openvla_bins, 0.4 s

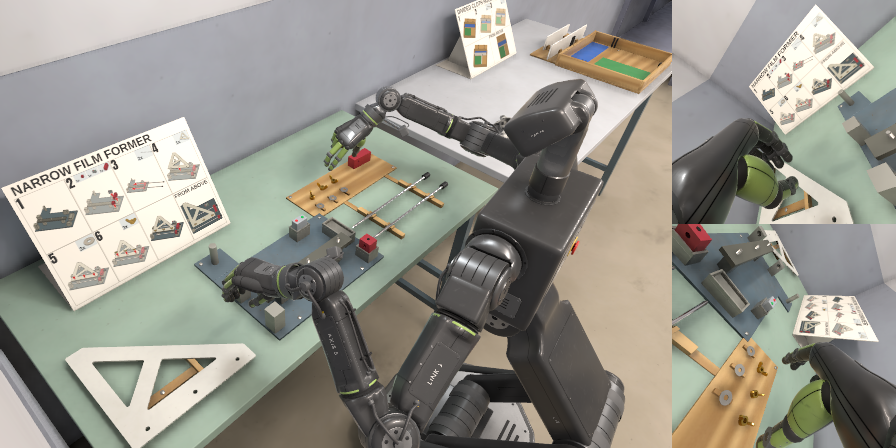R 19 -195 1502, -35 57 75, -69 39 -62, 96, tips 15 -9 124, 24 102 125, 6 102 125, -10 40 66, -21 39 60. L -180 146 1011, -41 64 65, 76 64 -14, 18, tips 15 -30 124, 21 -63 125, 4 -63 126, -12 -64 122, -28 -66 110. Base. Camera 980, 5 -74 -67

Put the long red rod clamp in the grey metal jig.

158 98 181 136 134 128 254 128 128 128 128 128 128 128 128 128 128 128 128 128 128 128 128 128 128 128 128 128 48 128 128 128 128 128 128 128 128 128 128 128 128 128 128 128 128 128 128
